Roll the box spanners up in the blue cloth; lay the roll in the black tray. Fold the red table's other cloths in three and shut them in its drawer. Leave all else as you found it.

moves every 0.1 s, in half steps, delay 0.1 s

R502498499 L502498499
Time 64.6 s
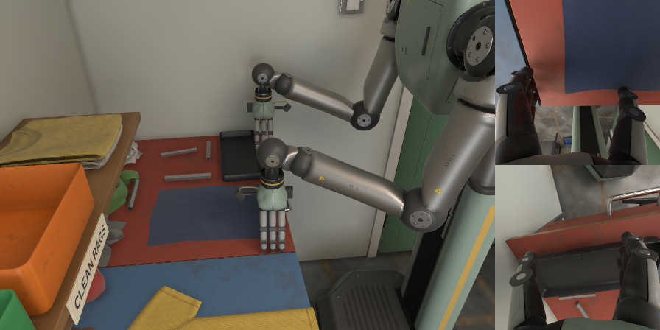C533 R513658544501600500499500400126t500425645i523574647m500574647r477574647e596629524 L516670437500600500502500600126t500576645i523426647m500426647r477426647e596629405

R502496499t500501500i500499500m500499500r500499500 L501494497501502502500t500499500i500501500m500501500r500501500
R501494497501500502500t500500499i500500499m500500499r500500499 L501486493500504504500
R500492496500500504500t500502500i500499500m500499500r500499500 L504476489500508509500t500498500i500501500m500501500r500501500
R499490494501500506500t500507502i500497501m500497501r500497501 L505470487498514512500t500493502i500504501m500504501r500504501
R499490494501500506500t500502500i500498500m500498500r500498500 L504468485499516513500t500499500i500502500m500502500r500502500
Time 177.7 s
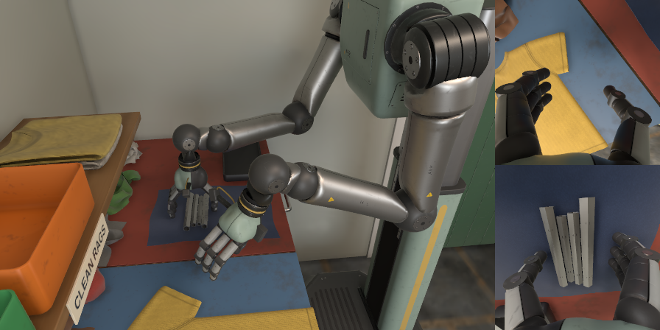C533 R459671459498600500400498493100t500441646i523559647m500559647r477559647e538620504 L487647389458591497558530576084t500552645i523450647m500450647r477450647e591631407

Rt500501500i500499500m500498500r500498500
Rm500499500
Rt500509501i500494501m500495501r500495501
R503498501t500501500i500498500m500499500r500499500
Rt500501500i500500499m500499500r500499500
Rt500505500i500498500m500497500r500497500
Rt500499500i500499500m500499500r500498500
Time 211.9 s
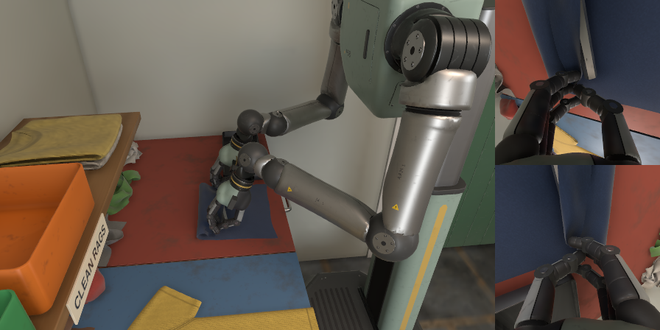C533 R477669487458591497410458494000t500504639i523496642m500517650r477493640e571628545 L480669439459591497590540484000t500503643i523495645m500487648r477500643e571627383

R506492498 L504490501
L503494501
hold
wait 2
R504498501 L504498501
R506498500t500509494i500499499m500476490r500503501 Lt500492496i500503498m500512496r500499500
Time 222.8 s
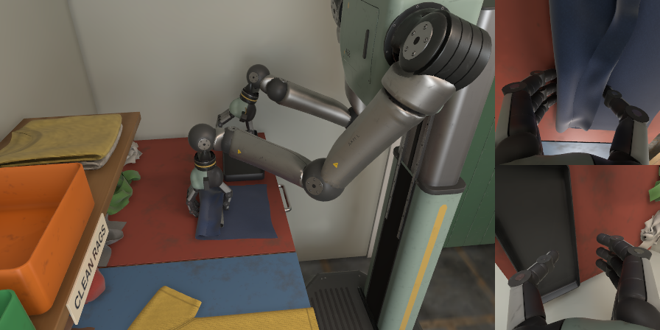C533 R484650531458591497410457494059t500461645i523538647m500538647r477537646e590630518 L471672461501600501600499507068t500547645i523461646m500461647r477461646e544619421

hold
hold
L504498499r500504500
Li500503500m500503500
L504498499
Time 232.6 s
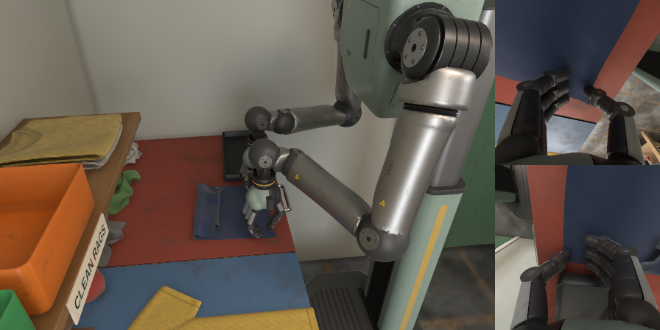C533 R507672488500600500405500470012t500487642i523516645m500516645r477516645e583630533 L511672439500600500595500530013t500514642i523483645m500483645r477483645e566626382

Rt500490504i500505502m500505502r500505502 L502502499t500510504i500496502m500495502r500495502
R502498499m500508502 L502498499m500493502
Ri500507502m500508502r500507502 Li500494502m500492502r500492502
Ri500506502m500507502 Li500495502m500493502r500494502
Rt500496501i500505501r500504501 Lt500505501i500496501r500495501
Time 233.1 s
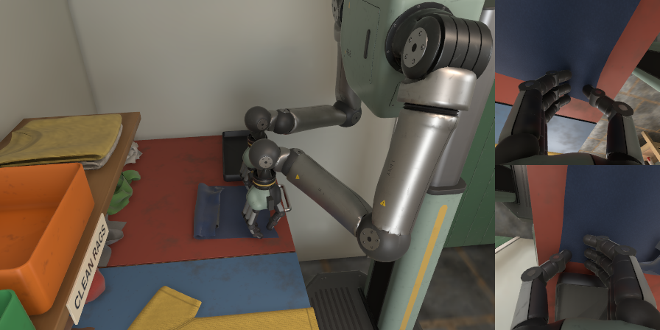C533 R507672488500600500405500470020t500482644i523518646m500519646r477518646e583630533 L511672439500600500595500530019t500518644i523482646m500481646r477482646e566626381

Lt500506501
Rt500497501i500504501 Lt500505501
Rr500502501 Lr500497501
Rt500499500 Lr500498501
Rt500500501i500502501m500502501 Lt500503501
Rt500501500 Lt500503501
Rt500501500i500501500r500501500 L500504500m500498501
R500504500m500501500 Li500499500r500499500
Rt500499500 Lt500503501
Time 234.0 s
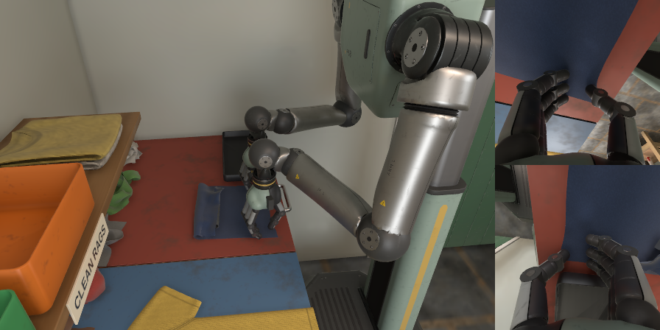C533 R507672488500600500405500470025t500479645i523521647m500521647r477521647e583630533 L511672439500600500595500530025t500522645i523479647m500479647r477479647e566626382

Rt500501500i500499500m500499500r500499500 Lt500499501i500502500m500502500r500502500
Rt500506498i500497499m500496499r500497499 Lt500495499i500503499m500503499r500503499
Rt500512496i500494498m500493498r500494498 Lt500488496i500507498m500506498r500507498
Rt500517493i500491497m500491497r500491497 Lt500483493i500509497m500509497r500509497
R503502501i500492498m500492498 Li500508498m500508498r500508498
R503502501t500510496i500494499m500494499r500494499 L504502501t500490497i500506499m500507499r500506499
Rt500505499 L504502501i500504499
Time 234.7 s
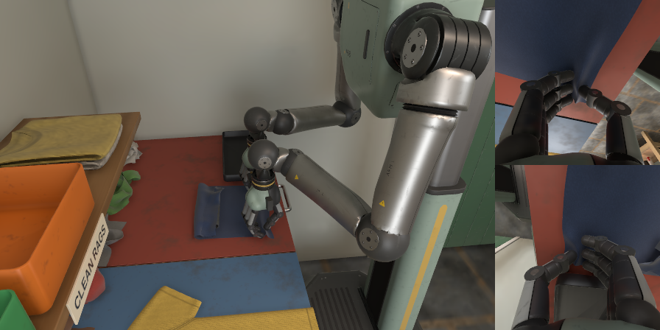C533 R507672488500600500405500470003t500492640i523513644m500513644r477513644e583630533 L510672439500600500595500530004t500508640i523487644m500487644r477487644e566626382

R504502501t500500501 Lt500500501i500502500
R503504501t500497503i500500501m500499501r500500501 L502504499t500502502i500500501m500502500r500500501
Rt500495504i500502502r500501502 Lt500504503i500499502m500501501r500499502
Rt500494503m500500501r500502501 Lt500505503i500498501m500500501r500498501
Rt500495502r500502501 L504506501i500498501r500497501
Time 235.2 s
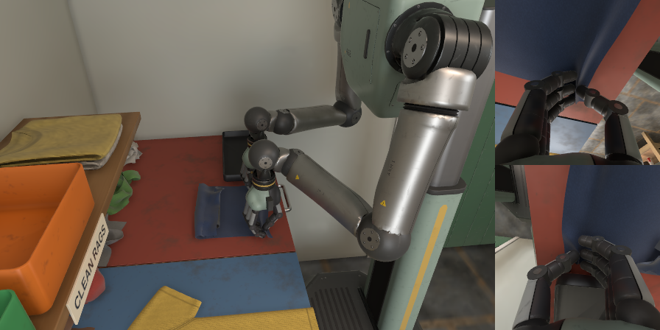C533 R507672488500600500405499470002t500492642i523511645m500512645r477510645e583630533 L510672439499600500595501530002t500508642i523490645m500489645r477491645e567626382

Rt500497502r500502501 Lt500504502r500497501
Rt500496502i500503501m500501501r500502501 Lt500504502i500497502m500499502r500497502
Ri500501502r500501502 L502504499t500504503i500498502r500498502
Rt500500501i500501501r500501501 Lt500500501i500499501m500499501r500499501
R502504499t500506498i500497500m500498500r500498500 Lt500494498i500503499m500502499r500502499
Rt500510496i500495499m500495499r500496499 Lt500492497i500504499m500503499r500503499
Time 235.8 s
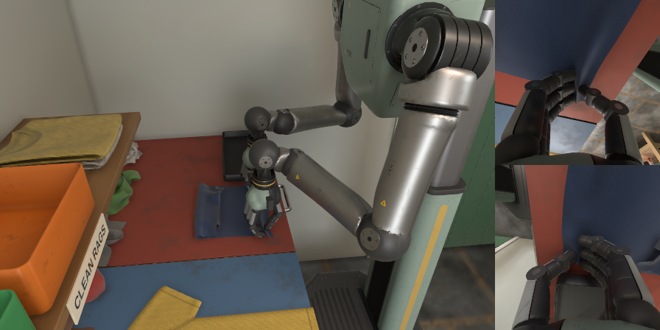C533 R507672488500600500405499470004t500490643i523511646m500512645r477511645e583630533 L510672439499600500595501530004t500510643i523489646m500489646r477490646e567626382

R503504501t500511495i500494498m500494498r500494498 Lt500490495i500506498m500505498r500505498
Rt500510496i500495498m500493498r500494498 L504502501t500490495i500505498m500506498r500505498
Rt500509496i500496498 L504504501t500490495
Ri500497499m500492498 Li500503499r500503499
Rt500509496r500498500
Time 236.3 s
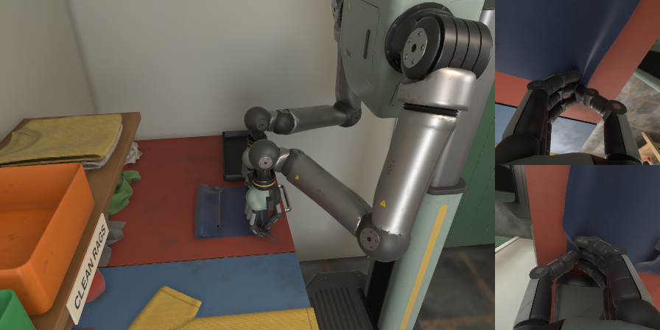C533 R507672488500600500405500470000t500496641i523504643m500512645r477505644e583630533 L510672439500600500595500530000t500506642i523494644m500489645r477494644e567626382

hold
Rm500491498
Ri500499500r500498500
Ri500498500m500490497
hold
Rt500509495
Rr500499499
hold
R502504499500500500500
R502498499 L502498499500500500500
R500494500501500502500 L502492499499500503500
R500488500499500504500t500508496m500489497 L500488500m500508498
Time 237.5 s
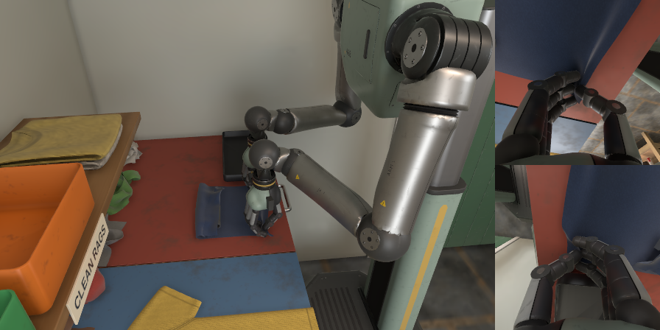C533 R507672488500600500405499470000t500499641i523502644m500512646r477502643e583630533 L511672439499600500595501530000t500505642i523495644m500489645r477495644e567626382

R500484500499500504500r500499500 L500484500501502504500t500491496i500502499r500502500
R500482500499500504500i500499500 L500482500501502504500r500502500
R500484500501500504500t500505498m500490496 L500484500499500504500t500491496
R500486500501500504500i500499500m500489496r500499500 L497486499i500503499m500509497
Ri500499500 L499492498t500491495m500510497r500502499
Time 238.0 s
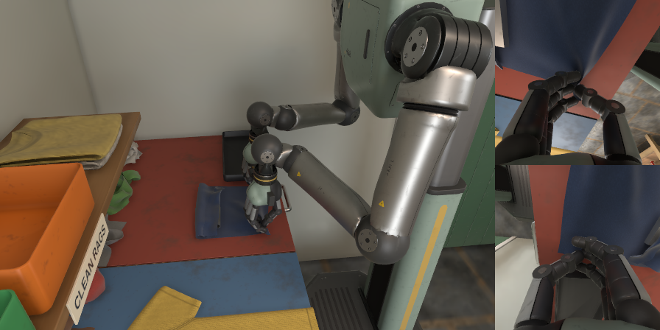C533 R506668488496600500405496470000t500501639i523501643m500512647r477501643e582630536 L510668439496600499595504530000t500504642i523495644m500488646r477496644e565624379

Ri500499500r500499500
Rt500506497m500488495
Rt500504499m500489496 Lr500501500
Rt500498502i500503502m500492498r500503502 Lt500490495
Rt500494503i500505502m500495498r500505502
R501500497500502500500t500492502i500506502m500496498r500506502
R503500497499502498500t500492503i500505502m500497499r500505502
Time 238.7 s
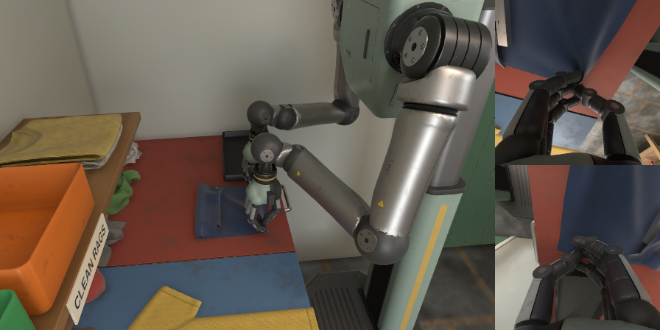C533 R506667488495600500405495470000t500499641i523503645m500512648r477503645e582630536 L510667439496600500595504530000t500504642i523496644m500488646r477498643e565624378

R503500497499502498500t500488503i500507502m500501500r500507502 Lm500511497r500501500
R501500497499502498500t500492502i500504501m500500499r500504501
R501500497501504497500t500491501i500506500m500504499r500506500 Li500503500
Rt500497501i500502500m500501500r500502500
R503500497499502498500t500495500i500505500m500504500r500505500 Li500503499r500501500
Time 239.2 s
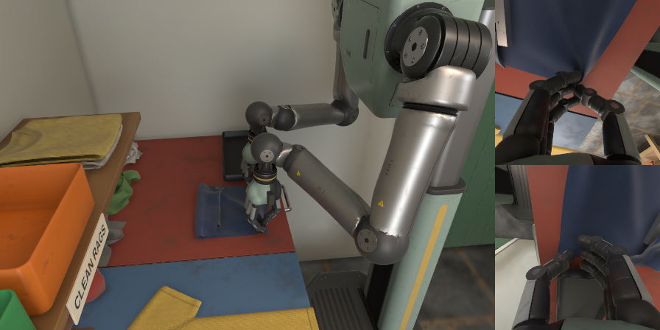C533 R506668487497600500404497473007t500487644i523510646m500512646r477511646e581630535 L510667439496600500595504530000t500504642i523496644m500488647r477498644e565624378

R503500497499502498500t500498500i500503500m500501500r500503500 Lt500489495i500503499
R503500497t500495500i500506500m500505500r500506500
R501500497500502500500t500498500i500502500m500501500r500502500 Lm500512496
R501502497499504498500t500496500i500505500m500504500r500504500 Lt500489494i500504498r500502499
Rt500498500i500502500m500502500r500502500
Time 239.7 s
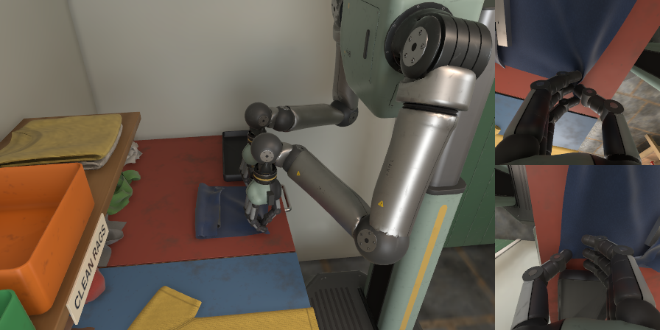C533 R506668486499600500403499475016t500482645i523516647m500516647r477516646e581630534 L510667439496600500595504530000t500504643i523497644m500487647r477499644e565624378

R502504499499502498500t500495500i500505500m500505500r500505500
R501506497t500493500i500507500m500507500r500507500 Li500503499
R501512497500502500500t500493500i500507500m500507500r500507500
R502516499
Lt500489494
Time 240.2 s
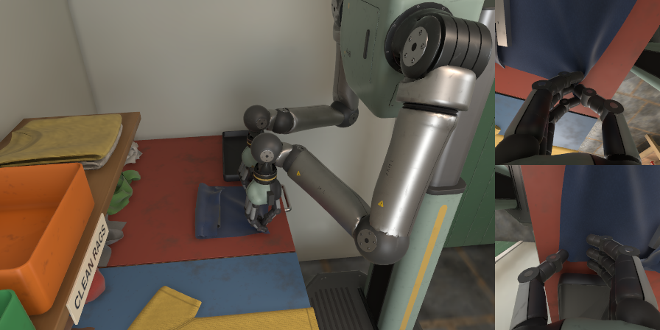C533 R506670485500600500403500477030t500476645i523523647m500523647r477523646e581630533 L510667439496600500595504530000t500504643i523500643m500487647r477500643e565624378

hold
R502500499
hold
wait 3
R503502501
R503504501
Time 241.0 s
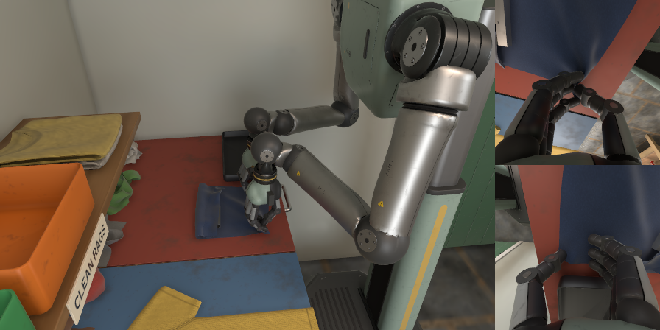C533 R506671485500600500403500477033t500474645i523525647m500525647r477525646e581630533 L510667439496600500595504530000t500504643i523500643m500487647r477500643e565624378

R502504499
R502506499
Rt500499501
R503504501 L500498500
Rm500501500
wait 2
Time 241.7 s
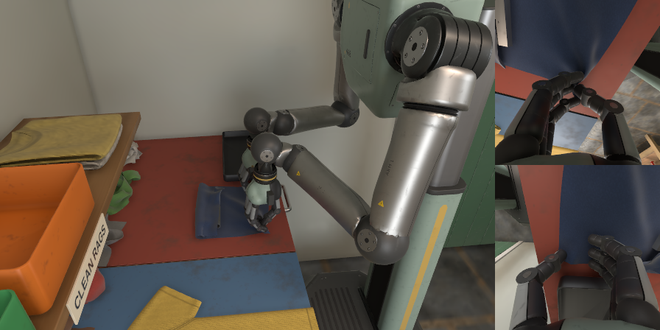C533 R507672485500600500403500477033t500474645i523525646m500525646r477525646e581630533 L510667439496600500595504530000t500504643i523500643m500487647r477500643e564624379

Rt500498501
hold
R502502499t500499500
R500504500t500506499i500497500m500497500r500498500
Rt500512497i500494499m500494499r500494499
Rt500517495i500491498m500491498r500492498
Rt500515495i500491498m500491498r500492498
Rt500510497r500493499
R503502501t500502500i500496500m500497500r500497500
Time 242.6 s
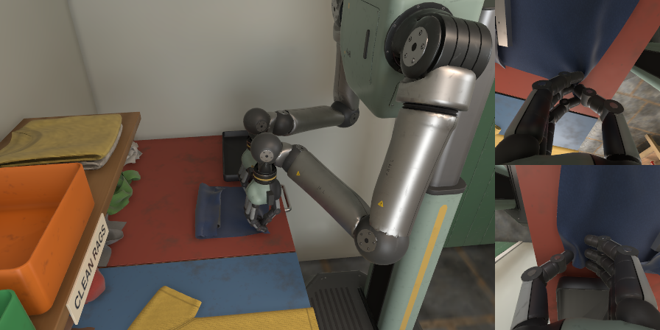C533 R506672485500600500403500477010t500489640i523517645m500517645r477517645e581630533 L510667439496600500595504530000t500503643i523500643m500487647r477500643e564624378

Rt500497503i500498501m500499501r500499501
R503502501t500495503i500499501m500500501
R503504501t500495503i500500501m500501501r500501501
hold
Rt500497502r500501501
hold
Rt500495502i500501501m500502501r500502501
R503504501t500493502i500503501m500504501r500504501
Rt500492502i500504501
Rt500492502m500504501r500504501
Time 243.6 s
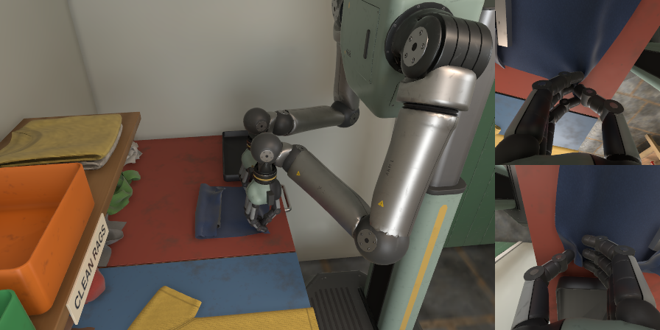C533 R506672485499600500403499477012t500486643i523516646m500516646r477516646e581630533 L510667439496600500595504530000t500503643i523500643m500487647r477500643e564624379

R502504499t500492502i500504501m500504501r500504501
Rt500494502i500501501m500501501r500501501
Rt500496502i500501501m500501501r500502501
R501504502t500503500i500498500m500498500r500499500
Rt500508498i500496499m500496499r500496499
R502502499t500513495i500493498m500493498r500493498
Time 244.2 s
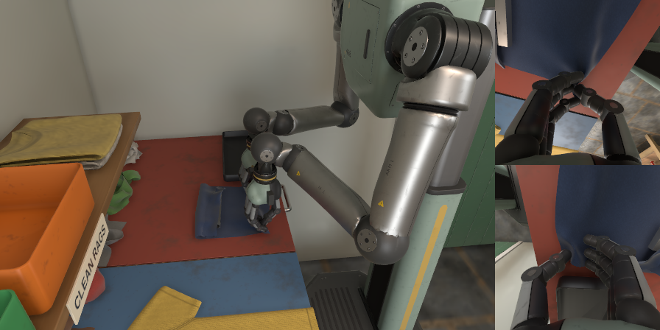C533 R506672485500600500403500477019t500482644i523518647m500518647r477518646e581630533 L510667439496600500595504530000t500503643i523500643m500487647r477500643e564624379

R500502500t500515494i500492497m500492497r500492497
R500502500t500512495i500493498m500493498r500493498
Rt500508497i500494499m500495499r500495499
R502502499
Rt500503499
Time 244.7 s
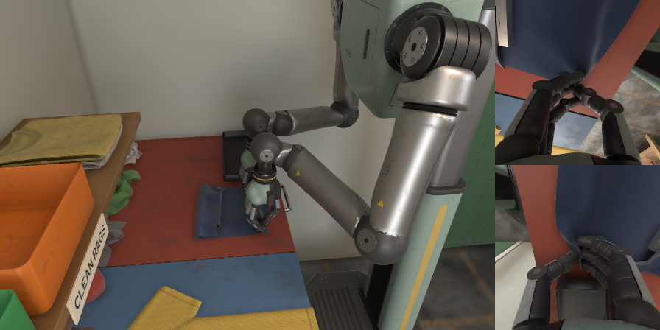C533 R506672485500600500403500477000t500495640i523509644m500512645r477510644e581630533 L510667439496600500595504530000t500503643i523500643m500487647r477500643e564624378

Rt500501500i500500501m500496500r500499500
R503504501t500499502i500502501m500498501r500500501
Rt500503500i500499500m500496500r500498500
R502504499t500505498m500495499r500497499
R500504500t500508496i500496498m500493498r500495498
Rt500509496i500496499r500495498
hold
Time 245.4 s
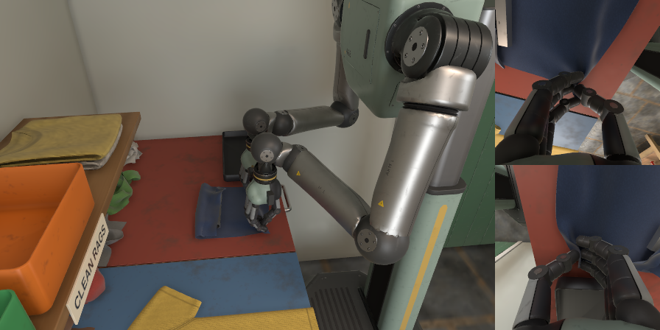C533 R505672485499600500403499477000t500494641i523506644m500511645r477508644e581630533 L510667439496600500595504530000t500503643i523500643m500487647r477500643e564624379

R500504500m500492498
Rr500497500
Ri500499500
Rt500509496
Rm500491498r500498499
hold
R500504500i500499500r500498499
hold
R500500500 L500496500501500502500
R496494501501498502500t500510495m500490497 L496490499499500504500
R494486502500498506500r500498500 L492482501498500507500
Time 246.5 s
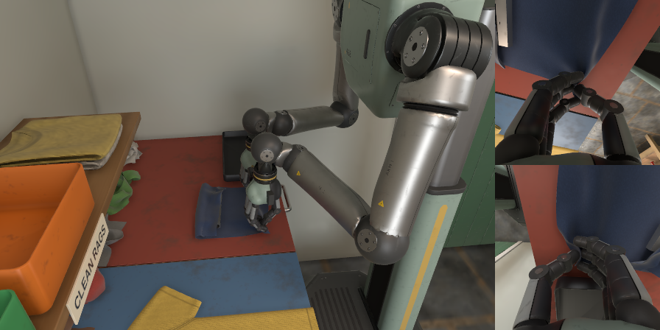C533 R505672485500600500403500477000t500495642i523503644m500512646r477504644e580630533 L510667439495600500595505530000t500503643i523500643m500487647r477500643e564624378

R492476501499498511500t500509496i500499500 L487476500499500511500
R490472501498496513500i500499499 L485474501500500513500
R488470502498496513500t500509496 L483472499499500511500
R485470501500496513500i500498500m500488496r500498500 L478472499499500511500
R481470500500498513500i500499500 L477470499499500511500
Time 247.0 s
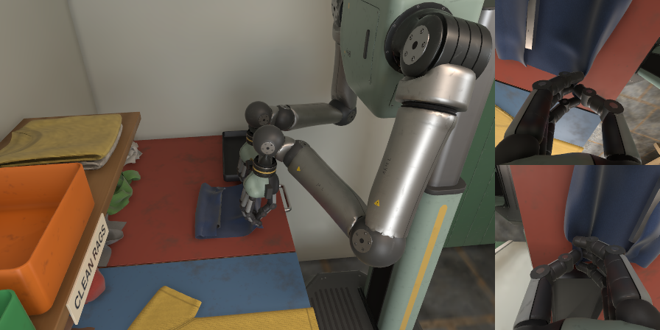C533 R502666485490600499404491474000t500497642i523502643m500513647r477503644e579630536 L505661439486599499595513530000t500503643i523500643m500487647r477500643e561622375

R481472500499498511500 L477472499499500509500
R481472500499498511500t500509495i500499499m500487495r500499499 L477474499499500509500
R479472501499498511500r500499499 L475474500499500509500m500513495
R479476501499500509500i500499500 L473478501500500506500
R475480500500500506500 L468480500500500506500
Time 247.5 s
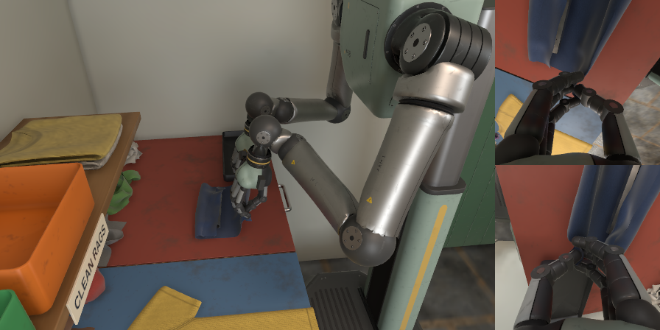C533 R496658485480598499406480472000t500497641i523501643m500514647r477501643e575629540 L498654438478597498593522530000t500503643i523500643m500487647r477500643e555619373

R472482499500498506500 L468482498
R470484499 L468484498499500504500
R470484499501498504500 L468486498e483498512
R470486499501498504500 L468488498501500504500e482498516
R470490499499500504500 L466492501501500502500
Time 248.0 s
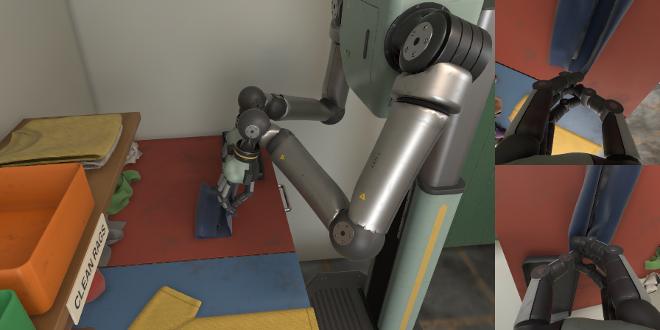C533 R488654485475597498407476471000t500497641i523501643m500514647r477501643e570630537 L489650438474597498592526530000t500503643i523500643m500487647r477500643e551619376

R468492498499500503500 L466496501500500500500
R468496500 L466500499499500496500
R468500498501500497500 L464502499501500496500
R466502499501500496500 L464504499501500496500
R466504499501500496500 L466506499501500496500
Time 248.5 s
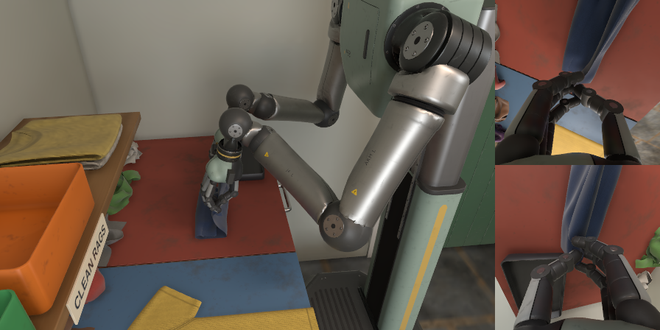C533 R479653485475597498408475471000t500497641i523501643m500514647r477501643e564630532 L479649438476597498593524530000t500503643i523500643m500487647r477500643e547619383

R468506498501500496500 L465506497501500496500
R468506498501500496500 L466508499501500496500
R468508500500500494500 L466510499501500496500
R468510500500500494500 L468514500500500494500
R470514499501500491500 L468518500499500492500
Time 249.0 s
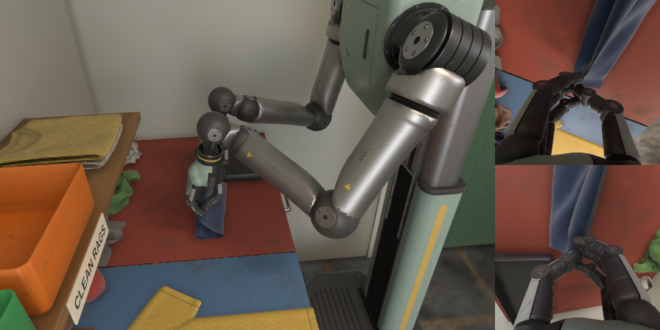C533 R469655484480598499406481471000t500497641i523501643m500514647r477501643e556629525 L469652437481598499594519530000t500503643i523500643m500487647r477500643e545620393

R470516499501500491500 L470520499499500492500
R470518499501500491500 L470520499500500494500
R472518499499500492500 L473520501502500493500
R475518500500500494500 L475520500501500491500
R475520500501500491500 L474522498499500492500
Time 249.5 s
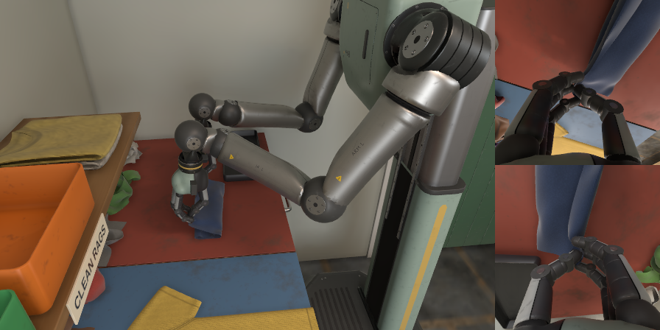C533 R461660484489599499405489470000t500497641i523501643m500514647r477501643e548626518 L460658437489599499595511530000t500503643i523500643m500487647r477500643e541619404

R478524499501500491500 L477524499500500494500
R481524500501500491500 L481526500502500493500
R483524499501500491500 L485524499501500491500
R487520498500500494500 L485522499500500494500
R489516499501500496500 L489518499499500496500
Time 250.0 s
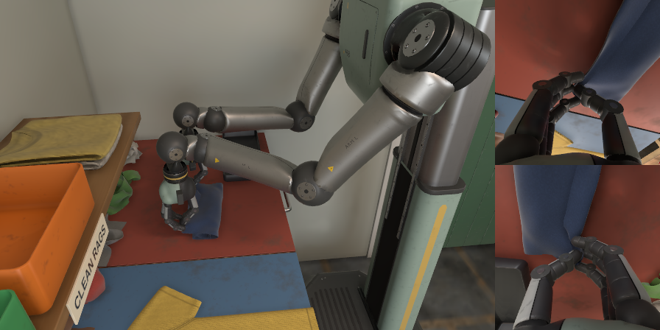C533 R455667484498600500405498470000t500497641i523501643m500514647r477501643e541623513 L454665437498600500595502530000t500503643i523500643m500487647r477500643e536615414

R494510500 L494512500499500498500
R498504501500500500500
hold
hold
hold
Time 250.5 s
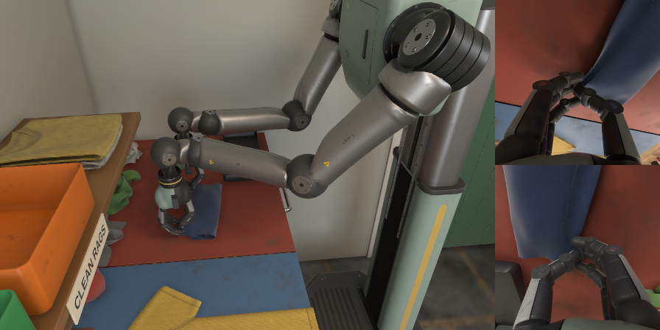C533 R453669484500600500405500470000t500497641i523501643m500514647r477501643e539622512 L452668437500600500595500530000t500503643i523500643m500487647r477500643e534614417

R502498499
hold
R502500499 L502500499
R500502500 L500504500
R499502498 L500504500
R497502499 L500504500
R498504501 L500504500
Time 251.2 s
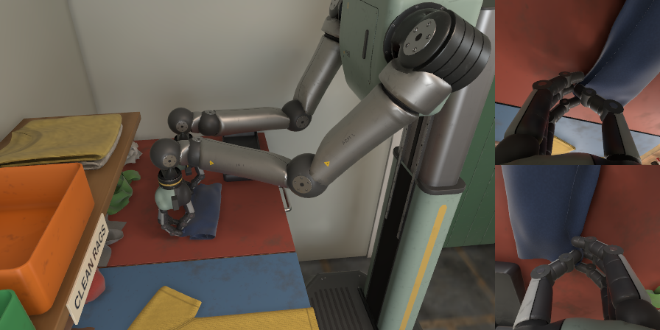C533 R453670484500600500405500470000t500497641i523500643m500514647r477501643e538622512 L452669437500600500595500530000t500503643i523500643m500487647r477500643e534614418

R500504500 L500504500
hold
R502498499500500500500
hold
hold
R500498500 L499498498
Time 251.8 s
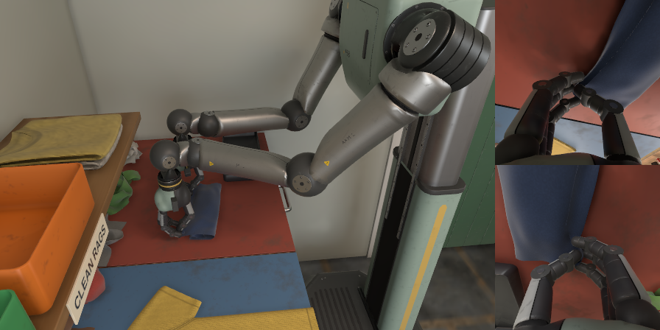C533 R452671484500600500405500470000t500497641i523500643m500514647r477501643e538622512 L451670437500600500595500530000t500503643i523500643m500487647r477500643e534614418

R497498499t500505498i500502501m500488497r500502501 L497498497t500493496i500498501m500511496r500499501
R496498499t500496501i500508502m500495498r500508502 Lt500503500i500492502m500505498r500492502
R496498499t500492503i500509503m500496499r500509503 L499498498t500506502i500491503m500504499r500492503
R497498499t500487503i500511503m500501499r500511503 L497498497t500511502i500489503m500500499r500489503
R497498499t500490503i500505502m500499499r500505502 L497496497t500509502i500495502m500502499r500495502
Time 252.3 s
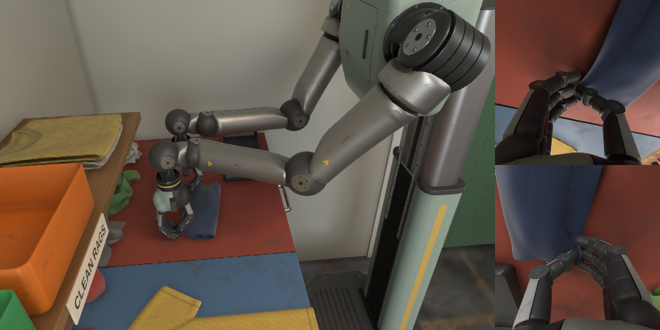C533 R451671484500600500405500470002t500491644i523509646m500511647r477509646e537621511 L450671436500600500595500530002t500508644i523492646m500489647r477492646e533613419

R497496499t500491502i500506501m500503500r500505501 L497496499t500510502i500494501m500497500r500494501
R497496499t500492501i500507500m500506500r500507500 L497496499t500508500i500493500m500494500r500493500
Ri500507500m500507500r500507500 Lt500507500i500492500m500492500r500492500
hold
Ri500503500 Li500496500
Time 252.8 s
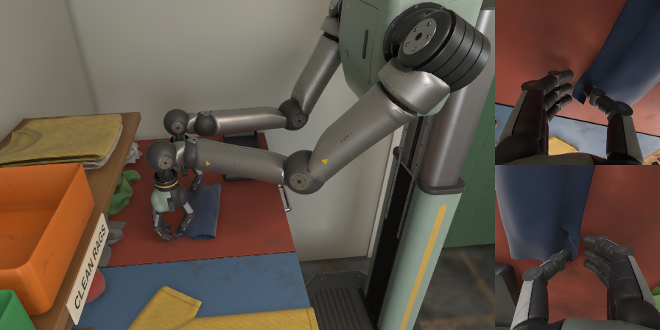C533 R450670483500600500405500470018t500481645i523517647m500517647r477517646e536620511 L449670436500600500595500530018t500519645i523484646m500483646r477484646e533612419

hold
Lr500499500
R503496501t500498499i500501500m500501500r500501500 L504496499t500501500i500499500m500499500r500499500
R502492499i500501500 L503492497501500502500
R502486499499500503500i500502500m500501500r500502500 L503486497499500504500t500502500i500498500m500498500r500498500
R502480499499500504500t500497500i500503500m500503500r500503500 L503480497501500508500t500502500r500498500
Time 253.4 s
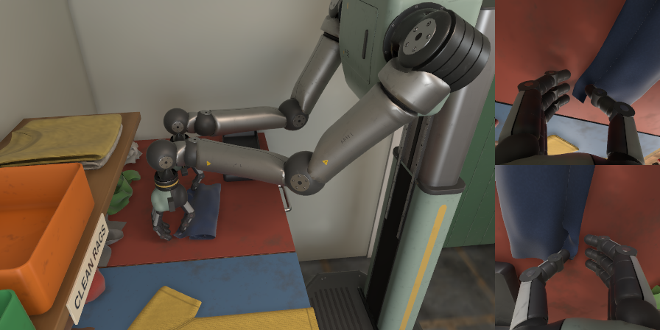C533 R450669483500600500405500470023t500478645i523520647m500520647r477520647e536621511 L449669436498600499595502530023t500521645i523480647m500480646r477481647e533613418

R504480501499500504500 L504478494501500510500t500502500i500498500m500498500r500497500
R504478499500500506500t500495500i500504500m500505500r500505500 L505478490499500511500t500503500i500497500m500498500r500497500
R507478496t500498500i500502500m500502500r500502500 L508478487499500511500i500498500m500498500
R508480493499502503500t500495500i500505500m500505500r500505500 L512482479499500511500t500503500i500497500m500497500r500497500
R511484490499504503500t500498500i500502500m500502500r500502500 L516484472499500509500r500498500
